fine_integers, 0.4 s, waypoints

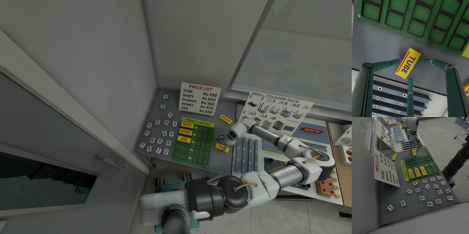R 330 -403 34, 0 0 -100, 85 -53 0, 66, tips 0 -40 200, 34 20 199, -34 20 199. Base. Camera 41 -19 1154, 45 -5 -89, -12 -99 -1
33019,-40329,3403,-27480,-15190,64,6623,0,-3986,19991,3404,1964,19949,-3411,1970,19946,0,0,0

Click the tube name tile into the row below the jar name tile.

32859,-40308,1722,-27479,-15189,66,6647,0,-4007,19993,3405,1975,19942,-3358,1968,20027,14,3,0
